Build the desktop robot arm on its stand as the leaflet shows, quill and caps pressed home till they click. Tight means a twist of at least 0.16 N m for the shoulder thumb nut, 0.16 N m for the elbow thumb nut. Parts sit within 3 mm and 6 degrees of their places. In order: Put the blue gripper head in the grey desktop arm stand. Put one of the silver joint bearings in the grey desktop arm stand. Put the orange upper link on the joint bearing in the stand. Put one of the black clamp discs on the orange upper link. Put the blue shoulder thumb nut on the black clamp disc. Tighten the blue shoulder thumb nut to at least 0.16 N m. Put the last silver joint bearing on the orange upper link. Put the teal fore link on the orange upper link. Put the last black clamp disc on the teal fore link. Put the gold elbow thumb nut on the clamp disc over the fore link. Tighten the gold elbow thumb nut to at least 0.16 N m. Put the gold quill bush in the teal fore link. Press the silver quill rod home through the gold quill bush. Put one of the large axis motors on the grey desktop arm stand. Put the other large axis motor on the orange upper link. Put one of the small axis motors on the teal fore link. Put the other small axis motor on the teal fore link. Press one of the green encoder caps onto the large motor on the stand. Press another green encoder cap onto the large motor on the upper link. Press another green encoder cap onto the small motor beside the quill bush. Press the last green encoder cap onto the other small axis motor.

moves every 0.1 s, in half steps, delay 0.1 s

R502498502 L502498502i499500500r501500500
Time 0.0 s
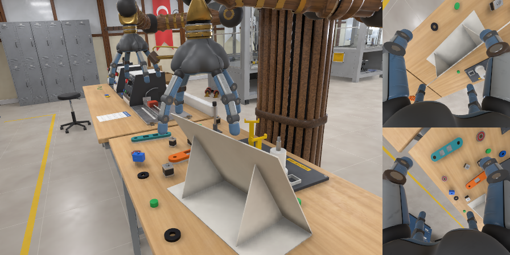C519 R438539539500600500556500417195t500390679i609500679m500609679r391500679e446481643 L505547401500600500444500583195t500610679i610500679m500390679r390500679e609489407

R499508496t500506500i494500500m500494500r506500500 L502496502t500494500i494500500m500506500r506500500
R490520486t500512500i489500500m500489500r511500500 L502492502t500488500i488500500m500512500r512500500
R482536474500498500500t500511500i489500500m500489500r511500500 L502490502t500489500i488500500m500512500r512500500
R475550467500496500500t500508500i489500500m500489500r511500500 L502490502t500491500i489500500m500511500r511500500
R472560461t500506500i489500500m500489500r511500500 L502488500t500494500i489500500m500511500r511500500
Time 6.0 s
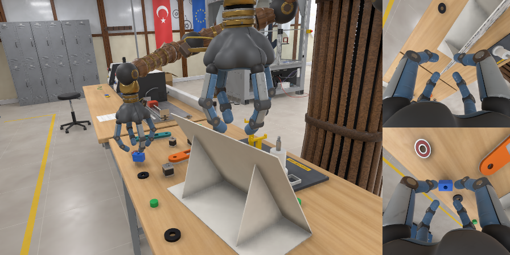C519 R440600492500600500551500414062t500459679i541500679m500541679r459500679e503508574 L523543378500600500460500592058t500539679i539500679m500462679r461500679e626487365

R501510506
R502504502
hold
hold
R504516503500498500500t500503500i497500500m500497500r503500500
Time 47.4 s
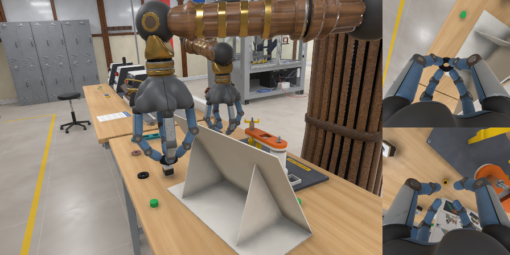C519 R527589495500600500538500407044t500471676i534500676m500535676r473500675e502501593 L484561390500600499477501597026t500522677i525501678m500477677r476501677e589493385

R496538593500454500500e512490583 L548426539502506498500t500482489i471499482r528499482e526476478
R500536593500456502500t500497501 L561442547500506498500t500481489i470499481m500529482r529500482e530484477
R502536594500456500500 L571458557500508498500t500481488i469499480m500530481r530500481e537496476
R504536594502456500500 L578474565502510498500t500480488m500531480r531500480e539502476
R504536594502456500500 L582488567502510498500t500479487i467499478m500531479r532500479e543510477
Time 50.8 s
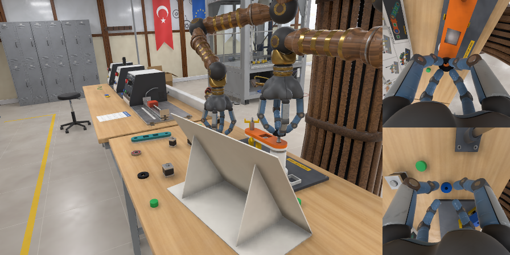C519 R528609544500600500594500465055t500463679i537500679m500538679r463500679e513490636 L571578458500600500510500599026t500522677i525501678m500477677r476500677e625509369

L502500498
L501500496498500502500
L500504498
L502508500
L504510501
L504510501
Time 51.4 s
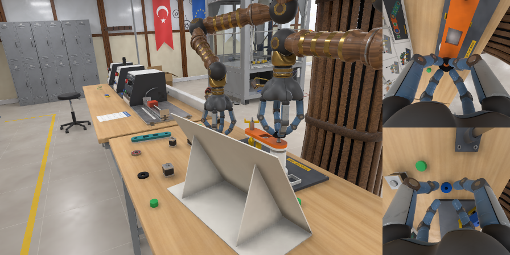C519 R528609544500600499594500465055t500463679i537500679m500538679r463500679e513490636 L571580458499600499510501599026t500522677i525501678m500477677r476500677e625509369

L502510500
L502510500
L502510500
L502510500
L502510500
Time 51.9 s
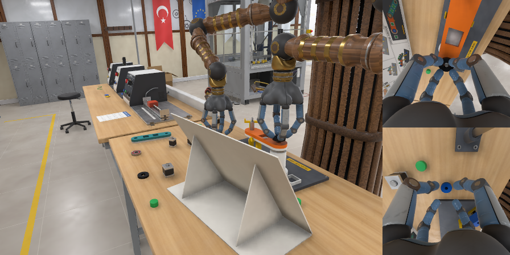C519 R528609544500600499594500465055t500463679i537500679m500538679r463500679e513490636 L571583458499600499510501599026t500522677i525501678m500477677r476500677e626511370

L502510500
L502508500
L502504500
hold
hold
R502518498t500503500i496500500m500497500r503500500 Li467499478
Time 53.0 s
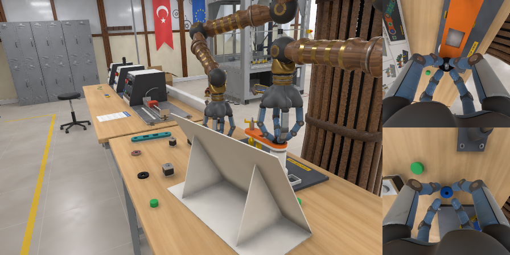C519 R528617544500600500594500465044t500468679i532500679m500532679r467500679e513496634 L571585458499600499510501599030t500526677i525501677m500476676r475501676e626513370

R502506500t500505500i494500500m500494500r505500500 Lt500503500i505500501m500494501r495499501
Rt500505500i494500500m500494500r505500500 Lm500499500r499500500
Rt500505500i494500500m500494500r505500500 Lt500499500
Rt500500499i499500499m500499499r505500500
Rt500503499i496500498m500495498r503500499 L502496500t500503500i503500500m500497500r497500500
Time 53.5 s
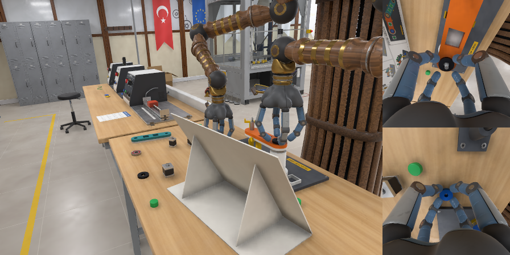C519 R528618544500600500594500465032t500474680i526500680m500527680r473500679e513497634 L571585458499600499510501599051t500535679i536500679m500464679r464500679e626513370

R502500500t500506496i491500495m500490495r507500496 L500478500t500504500e492482497
R502494500t500510496i486500494m500486494r510500494 L494458497t500503500
R500474498m500486493r511500494 L477440490500504500500
R499452492500496500500t500509496i487500494 L457430478500506500500
R499438469502486500500 L439434469500508500500
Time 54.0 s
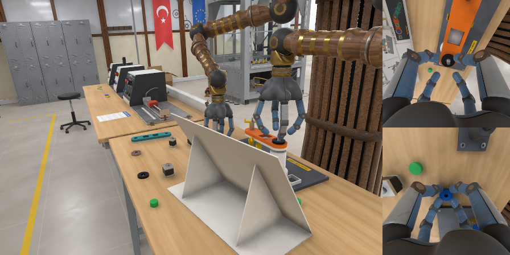C519 R528616544500600499594500465030t500475679i524500679m500526679r474500678e513496634 L568577457499600499511501599057t500539679i538500679m500462679r461500679e624507369

R496432442502476500500 L427444463500510500500e470450499
R494438422500466500500 L420452457500510500500
R493450411500462500500 L416456457500510500500
R492460407500460500500 L416460457500510500500
R492464407500458500500 L416460459500510502500e464466510
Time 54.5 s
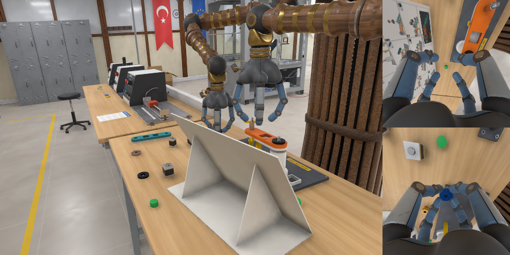C519 R526600528500600500599500489030t500475679i524500679m500526679r474500678e505484619 L548562447500600500520500598057t500539679i539500679m500462679r461500679e617496369

R496466406500458500500e478478405 L418460459500510502500
R503468405498458500500e483478403 L418460459500510502500
R510468408498456500500 L416462459500510502500
R520466412498454500500 L416464459500510502500e456480521
R529462416498454502500 L416460459498510502500e455468523
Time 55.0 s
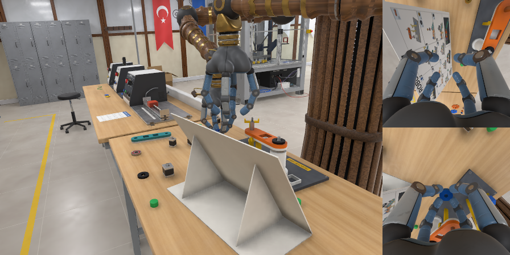C519 R525592501500600500596500530030t500475679i524500679m500526679r474500678e499478593 L524552435501600500530499595057t500539679i539500679m500462679r461500679e607488373

R541468420498454502500 L418464459498510502500e453474526
R553468428500454500500 L418462459498512502500e452476528
R563466434500454500500 L418464459500510502500e450476532
R572466440498456500500 L427474465498508502500e449480534
R578468449498456500500 L440486471497508504500e458488529
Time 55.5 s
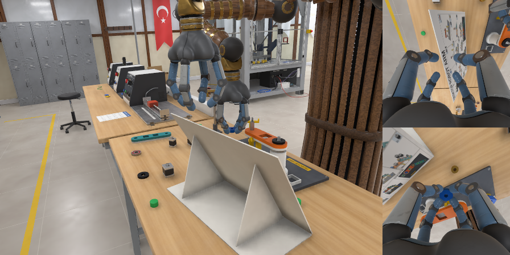C519 R536582479500600500573500568030t500475679i524500679m500526679r474500678e499473568 L500541424501600501540499592057t500539679i539500679m500462679r461500679e594480380

R583470454498458500500 L462500483
R587470457500458500500 L481510493497502504500
R589474457500458500500 L494512499498502502500
R585482456500460500500e528498422
R573500464498466500500e526506434
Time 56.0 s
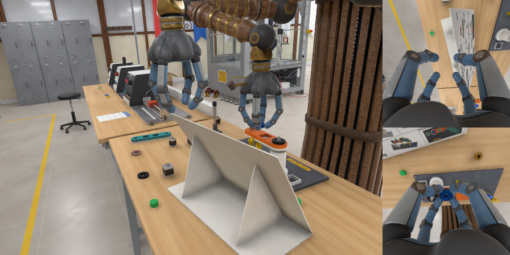C519 R558574465500600500539500592030t500475679i524500679m500526679r474500678e504471547 L490541419500600500544500590057t500539679i539500679m500462679r461500679e588479385

R557514474498472500500e524516445
R533526486498484498500
R513530496498494498500
R504518503i488499494m501487494r511501495
R501504504
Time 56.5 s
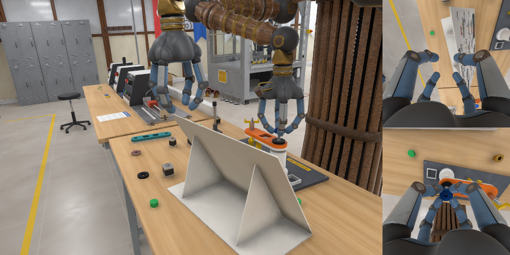C519 R571579458500600500519500598030t500475679i524500679m500526679r474500678e509474534 L490541419500600500544500590057t500539679i539500679m500462679r461500679e588479385

hold
hold
hold
hold
R499498504 L501498506
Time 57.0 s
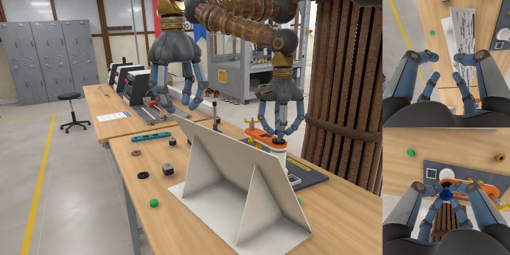C519 R571580458500600499519501598030t500475679i524499679m500526679r474500678e509475534 L490541419500600500544500590057t500539679i539500679m500462679r461500679e588479384

hold
L501496506
R501498504
hold
Ri488501494
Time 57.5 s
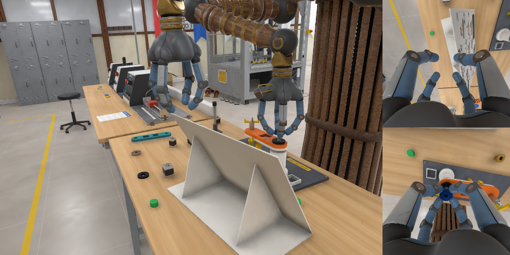C519 R571580458500600499519501598030t500475679i524499679m500526679r474500678e509475535 L490541419500600500544500590057t500539679i539500679m500462679r461500679e588479385

R500500502502500500500
R500502502
R500504502
R499506504
R501508504
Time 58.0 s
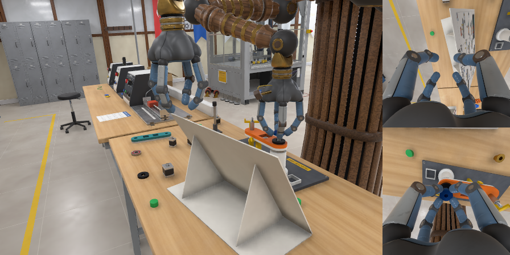C519 R570580458500600500519500598030t500475679i524500679m500526679r474500678e509475534 L490541419500600500544500590057t500539679i539500679m500462679r461500679e588479385

R502510502
R502512502500500502500
R502510502
hold
R499502504
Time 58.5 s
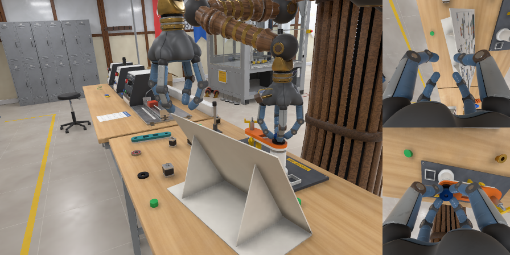C519 R571583458500600500519500598030t500476679i524500679m500526679r474500678e509477533 L490541419500600500544500590057t500539679i539500679m500462679r461500679e588479385

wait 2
R499502504500524500500e500502500
R499502504500552500500
R499502504500574500500
R501502504500590500500e497520508
R501502504500596500500m499487494r511499495
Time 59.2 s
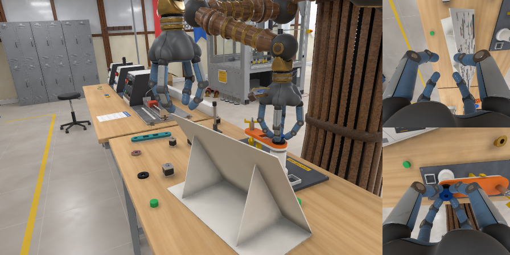C519 R571583458500600500551500586030t500476679i524499679m500526679r474501678e509479534 L490541419500600500544500590057t500539679i539500679m500462679r461500679e588479385

R501502504500596500500e496522509
R501502504500596500500
R501502504500596500500e499522506 L502498502
R501502504500596500500
R502502502500596500500e499522506
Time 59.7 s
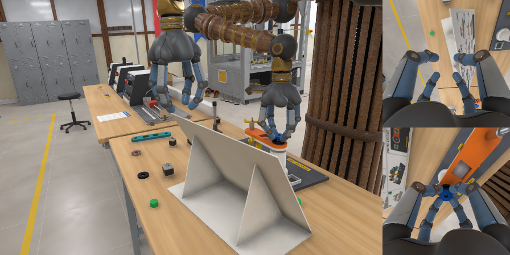C519 R571583458500600500599500513030t500476679i524499679m500526679r474500678e508484536 L490541419500600500544500590057t500539679i539500679m500462679r461500679e588479385

R502502502500596500500
R502502502500596500500e499524508
R502502502500596500500
R502502502500596500500e501526506
R502502502500596500500
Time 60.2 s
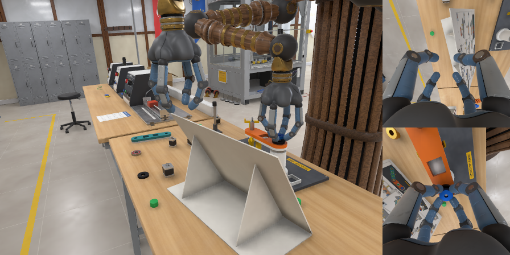C519 R571583458500600500571500429030t500476679i524499679m500526679r474500678e508490538 L490541419500600500544500590057t500539679i539500679m500462679r461500679e588479385

R502502502500596500500e501528508
R502502502500596500500i488502494r511499495
R502502502500596500500e503532509
R500502502500596500500
R500502500500596500500e503532509
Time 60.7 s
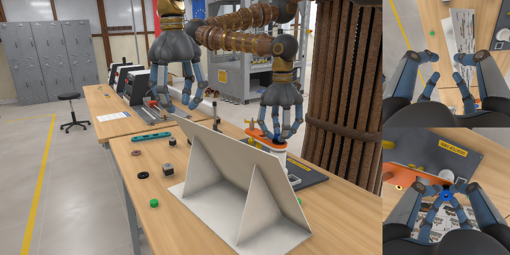C519 R571583458500600500488500401030t500476679i524500679m500526679r474500678e509497540 L490541419500600500544500590057t500539679i539500679m500462679r461500679e588479385

R500502500500598500500
R500502502500598500500e505534509
R500502502500596500500
R500502502500596500500e506534509
R500502502500596502500
